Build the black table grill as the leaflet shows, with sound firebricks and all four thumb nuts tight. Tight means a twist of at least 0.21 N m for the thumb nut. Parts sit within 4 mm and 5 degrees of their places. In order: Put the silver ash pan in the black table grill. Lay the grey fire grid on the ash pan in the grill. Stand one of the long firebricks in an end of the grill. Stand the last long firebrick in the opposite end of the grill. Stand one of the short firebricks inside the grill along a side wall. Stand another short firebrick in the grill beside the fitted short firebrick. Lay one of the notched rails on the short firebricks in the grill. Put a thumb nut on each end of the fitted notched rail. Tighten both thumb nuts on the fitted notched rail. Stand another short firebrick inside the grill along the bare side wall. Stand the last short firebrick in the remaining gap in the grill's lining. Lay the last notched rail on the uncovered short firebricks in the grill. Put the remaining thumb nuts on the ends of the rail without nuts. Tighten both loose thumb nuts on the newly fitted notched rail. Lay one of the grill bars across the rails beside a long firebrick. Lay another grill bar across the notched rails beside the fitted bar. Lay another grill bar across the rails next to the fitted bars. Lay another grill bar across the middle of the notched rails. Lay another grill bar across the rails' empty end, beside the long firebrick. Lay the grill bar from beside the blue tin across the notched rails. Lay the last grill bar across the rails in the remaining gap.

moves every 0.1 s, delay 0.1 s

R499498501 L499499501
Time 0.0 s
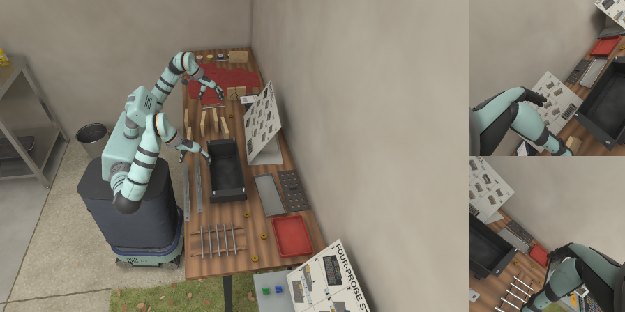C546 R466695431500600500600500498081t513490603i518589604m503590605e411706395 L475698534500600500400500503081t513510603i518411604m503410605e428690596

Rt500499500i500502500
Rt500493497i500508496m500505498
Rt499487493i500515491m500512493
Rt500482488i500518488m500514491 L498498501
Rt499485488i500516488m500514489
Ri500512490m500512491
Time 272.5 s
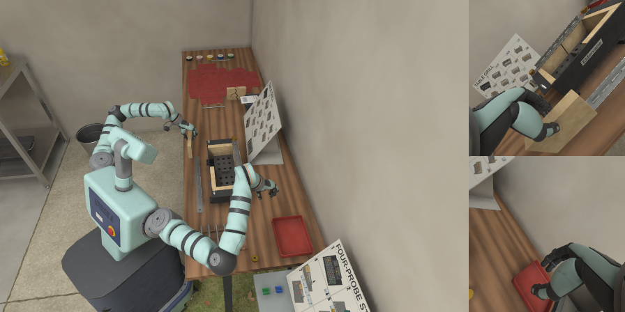C546 R534737423500600500594500534033t513517605i520562605m505562605e493725350 L445757529498600500400498492014t513474604i520447605m506447605e354731548

L525470466499499500500t502476490m499512494
L528470468499498500500
L531472471500498501500
L535474475
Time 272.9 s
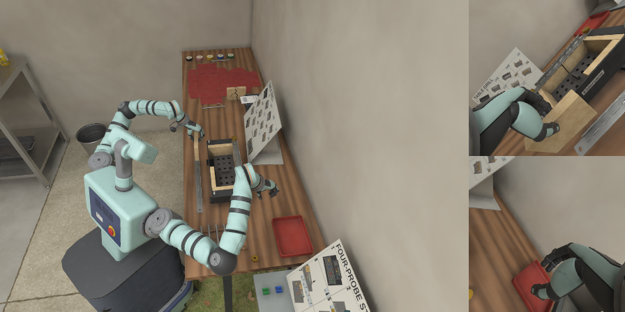C546 R534737423500600500594500534033t513517605i520562605m505562605e493725350 L457745514497600499401497489014t513474604i520447605m506447605e370721542

L539479479500499500500t503475489i498514495m499513494
L541485484
L534497491
L524506496500499499500
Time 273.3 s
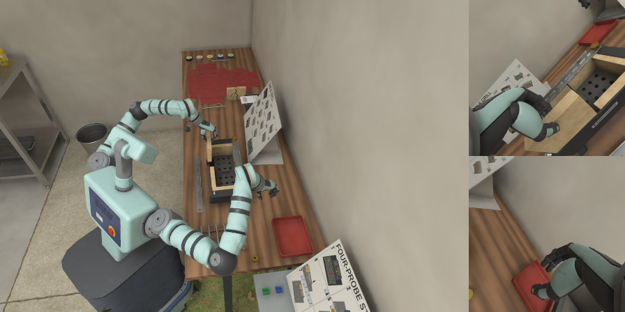C546 R534737423500600500594500534033t513517605i520562605m505562605e493725350 L474737505494600499401494488014t513474604i519447605m506447605e389715531

L511505500
hold
L497498500
hold
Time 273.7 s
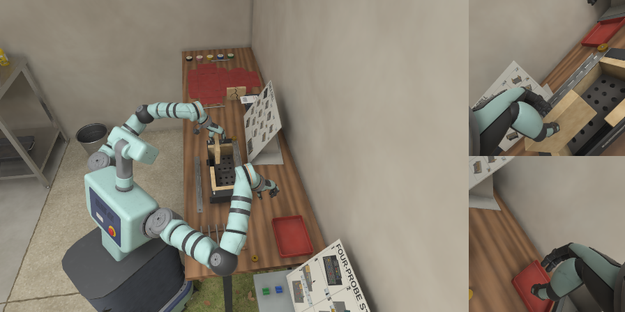C546 R534737423500600500594500534033t513517605i520562605m505562605e493725350 L482739504495600499401495487014t513474604i519447605m506447605e394716528

L499498500
L499502500501500500500
L498506500501499500500
L498507500
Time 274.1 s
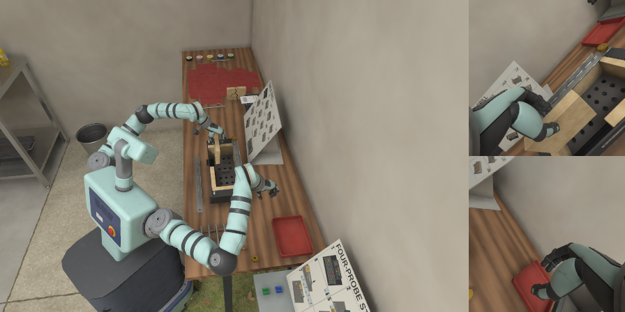C546 R534737423500600500594500534033t513517605i520562605m505562605e493725350 L482740504495600500401495487014t513474604i519447605m506447605e394717528

L497508500
L497509502500500501500
L496509504500500502500
L490510502500500503500
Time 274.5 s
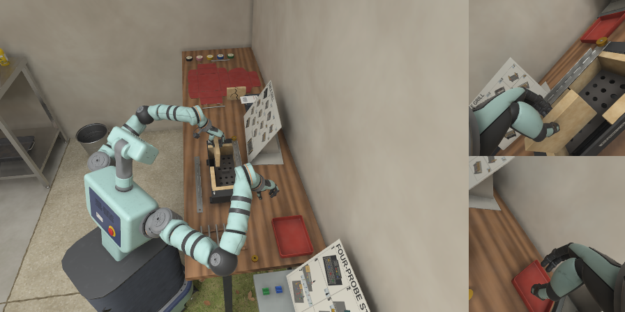C546 R534737423500600500594500534033t513517605i520562605m505562605e493725350 L481745504494600500401494486014t513474604i519447605m506447605e394719529

L485513499499500504500
L486519498499500505500
L490525498500500505500
L495526499500500503500
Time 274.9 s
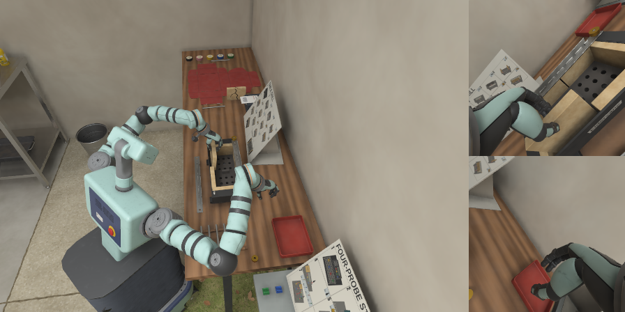C546 R534737423500600500594500534033t513517605i520562605m505562605e493725350 L477753504489599499402488486014t513474604i519447605m506447605e392721532

L498524500
L498516500
L498507500
hold
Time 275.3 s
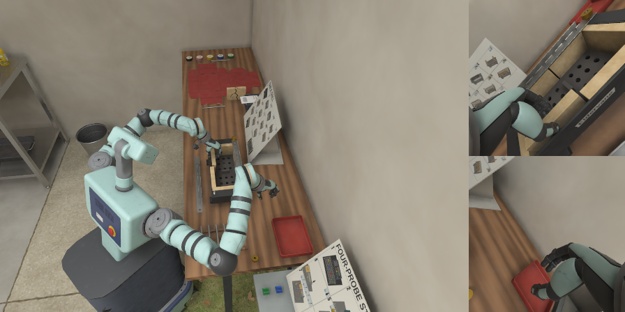C546 R534737423500600500594500534033t513517605i520562605m505562605e493725350 L476764504486599499402486486014t513474604i519447605m506447605e392727534

hold
hold
L498499500t501487496i499507498m499506498
L499499500500500501500t499500500i500501500m500501500
L502498500499500504500t500501500i500499500m500499500
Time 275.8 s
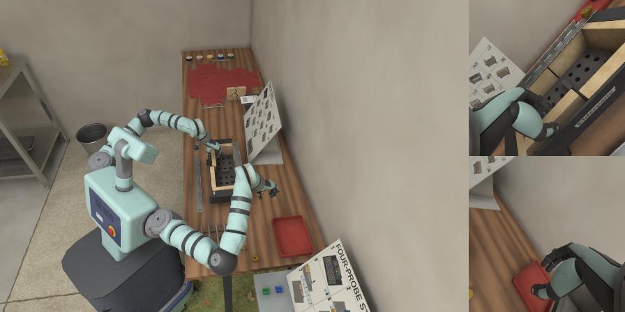C546 R534737423500600500594500534033t513517605i520562605m505562605e493725350 L476765504486599499402486486015t513474604i519447605m506447605e392727534

L504498501498500507500t500502500i500498500m500499500
L503496501498500511500t500501500i500498500m500498500
L501493500498500513500t500502500i500497500m500497500
L495494498499501509500t500505500i500495500m500495500
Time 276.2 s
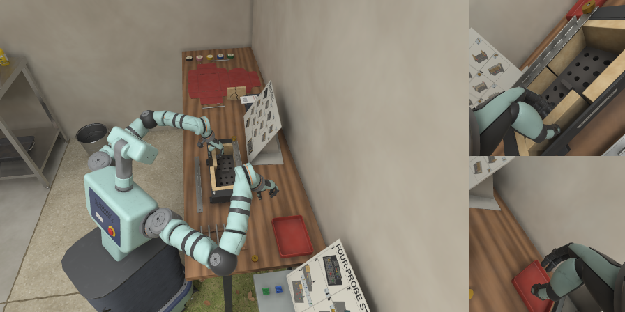C546 R534737423500600500594500534033t513517605i520562605m505562605e493725350 L477764504472596496405472487020t513477604i520445606m506445605e397726530

L490496498500501504500m500496500
L486497499t500503500
L486498499
L489498498t499511503
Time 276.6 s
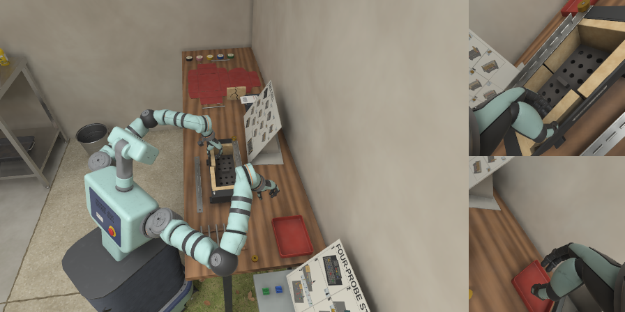C546 R534737423500600500594500534033t513517605i520562605m505562605e493725350 L474763504466594496407466488018t514471602i520440606m506440605e398724528

L493497499t499516504
L496493499500500496500t499520504
L498488499501500492500t499520504
L499481500501500488500t500503500
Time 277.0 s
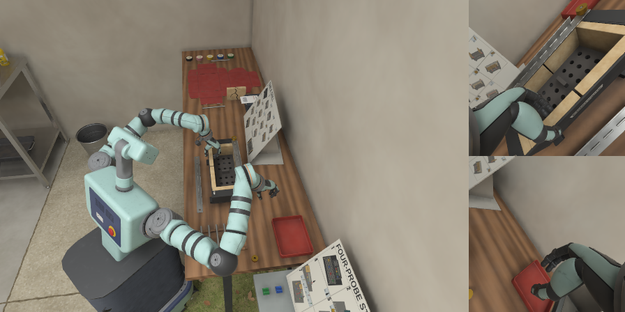C546 R534737423500600500594500534033t513517605i520562605m505562605e493725350 L473761503470595496405470487030t513483605i520440606m506440605e395723530

L499478500501500486500t500497500
L498484500501500491500t500494499
hold
hold
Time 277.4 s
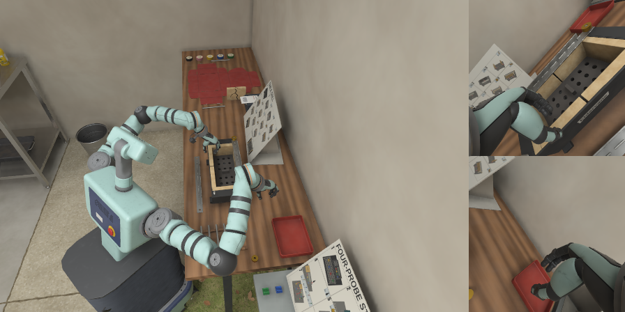C546 R534737423500600500594500534033t513517605i520562605m505562605e493725350 L473754504485599498402485487030t513482605i520440606m506440605e390721533

hold
R485499501t500506500i500495500m500496500 L487497508
R471501503500501500500 L474496518500500499500
R460503508500502500500i500495500m500496500 L463494526500500498500
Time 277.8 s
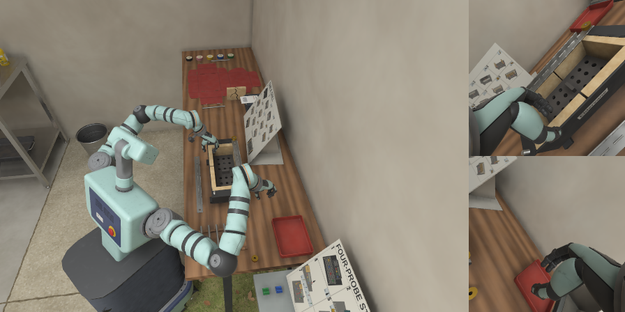C546 R530738424500600500594500534028t513519605i520560605m505560605e493725350 L470754506485599498402485487028t513481605i520440606m506440605e388721534

R453506514500502500500t500505500i500495500m500496500 L456493530500500498500
R452508519500502500500t500505500i500495500m500496500 L454493532500500498500
R453509522500503501500m500496500 L454494532501500498500
R455510524499503501500t500504499m500498500 L454494532500500498500
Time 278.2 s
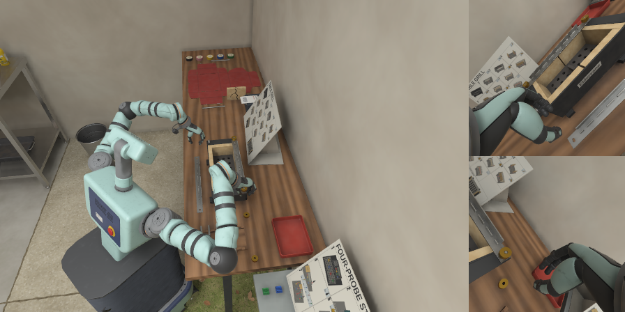C546 R511741430501600501595499531017t513525605i520554605m505555605e493724351 L451752519489599498401489487028t513481605i520440606m506440605e369723543

R456511526499503501500t501514495i499492498m500493498 L454493532500500499500
R457511529500503501500t500503499i499498500m500499500e515480544 L454493532500500499500
R458511531500503501500t500497501i500501501 L454494532500500498500
R460511532500503500500i500504501m500502501 L453493532500500498500
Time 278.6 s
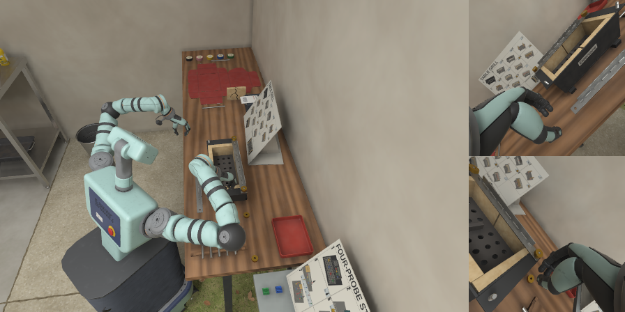C546 R492747442500600500597500526004t513533602i520549605m505551604e500717367 L432750533493600499401493487028t513481605i520440606m506440605e346725546

R462513532501502500500e497469554 L453493532500500498500
R464514533501502501500e488465552 L454493532500500498500
R466514534501503501500e484470556 L454493531501500498500
R468515536501503501500e481477558 L455493531501500498500
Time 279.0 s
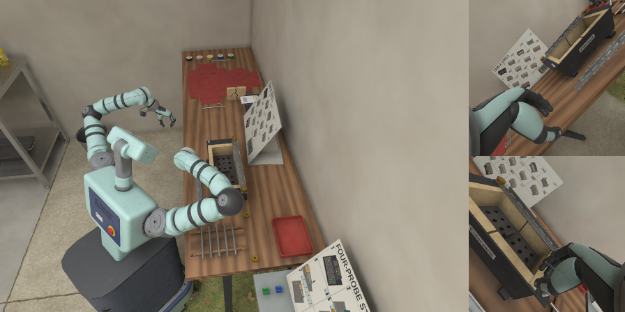C546 R476754457500600500598500522013t513527605i520552605m505552605e499703390 L412747547497600499401497487028t513481605i520440606m506440605e323727541

R471517537501503500500e479484558 L457493531
R474521538501502500500e479492556 L460494527500500499500
R478524538501502501500e477496552 L467495522
R484530534501502501500e477500546 L481496512
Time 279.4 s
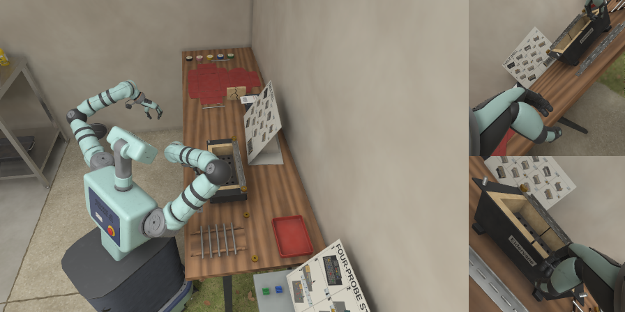C546 R463763474501600499599499517013t513527605i520552605m505552605e489694416 L393745560500600500401500487028t513481605i520440606m506440605e308725532

R490535529501502501500e479505541
R496534519e484507531
R500528509502501501500e487504520 L501498498
R501516502e493502510
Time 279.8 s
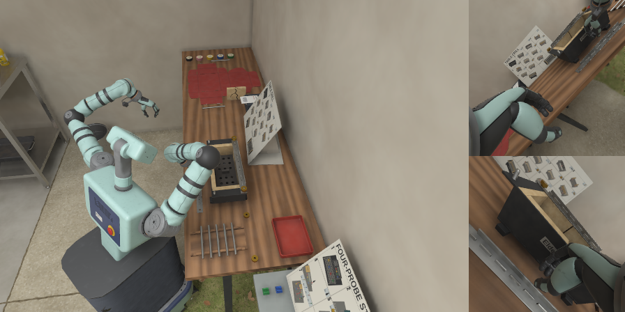C546 R459778485500600499599500514013t513527605i520552605m505552605e478695434 L390745563500600500401500487028t513481605i520440606m506440605e306725530

R500504499
hold
hold
hold
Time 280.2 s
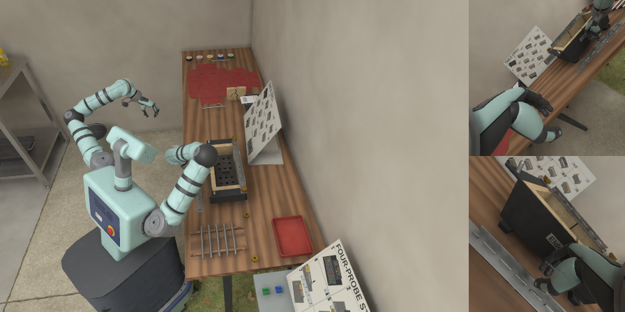C546 R459781486500600500599500513013t513527605i520552605m505552605e476695436 L390745563500600500401500487028t513481605i520440606m506440605e306725530

L500498499
R501499498
hold
hold
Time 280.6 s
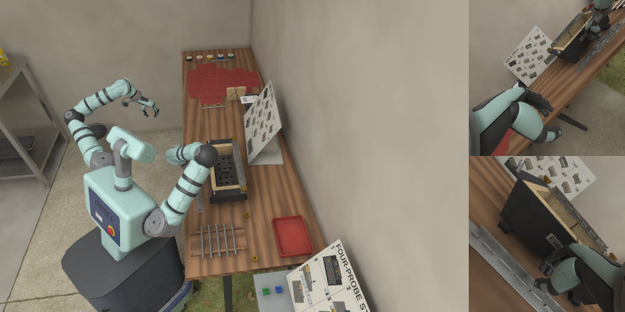C546 R460781486500600500599500513013t513527605i520552605m505552605e476695436 L390745563500600500401500487028t513481605i520440606m506440605e306725530

hold
R500506498e497502505
R500512498e492501508
R500514499e490501510
R500513498e490500509
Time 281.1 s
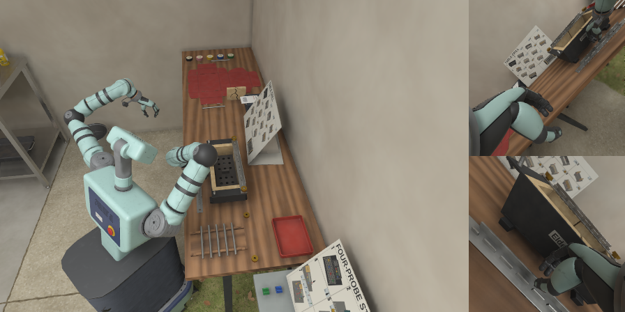C546 R460784485500600500599500513013t513527605i520552605m505552605e475695437 L390745563500600500401499487028t513481605i520440606m506440605e306725530

R500507498e493500506
Re498501503
hold
Rt500503500i500497500m500498500
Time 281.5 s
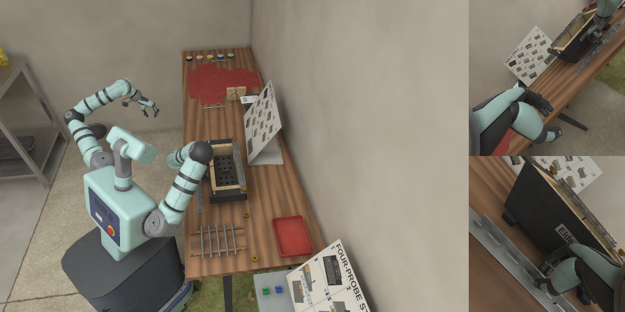C546 R460788485500600500599500513013t513527605i520552605m505552605e471694439 L390745563500600500401500487028t513481605i520440606m506440605e306725530

Rt500506500i500495500m500496500
Ri500495500m500495500
Rt500506500i500494500m500495500
Rt500505500i500494500m500495500
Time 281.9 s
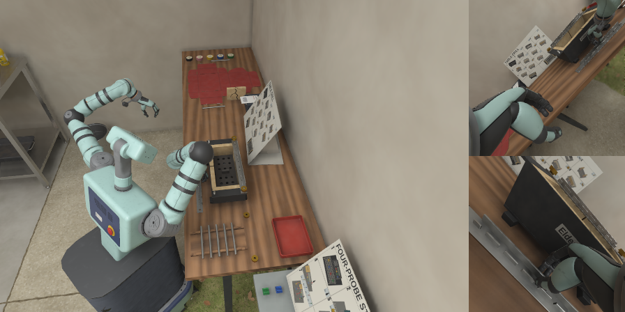C546 R460788485500600500599500513006t513531605i520549606m505549605e472694440 L390745563500600500401500487028t513481605i520440606m506440605e306725530

Rt500500499i500494500m500495500
Rt500501499i500497499m500497500
Rt501509497i499496498m500498499
Rt502517494i498494497m499496497
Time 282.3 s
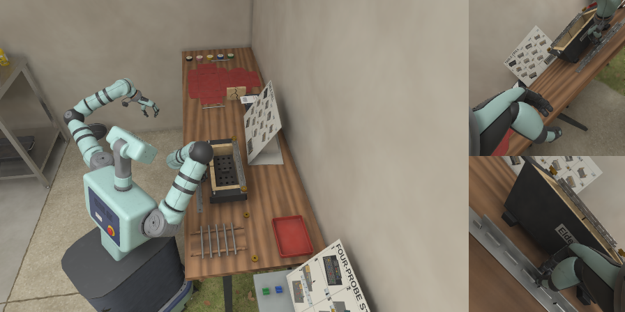C546 R460788485500600500599500513001t513531605i520544606m505545606e472694440 L390745563500600500401500487028t513481605i520440606m506440605e306725530

Rt502522491i498493496m499494495
Ri498493496m499494496
Rt502521492i498491496
R500495498m500494497e497496500 L500494498
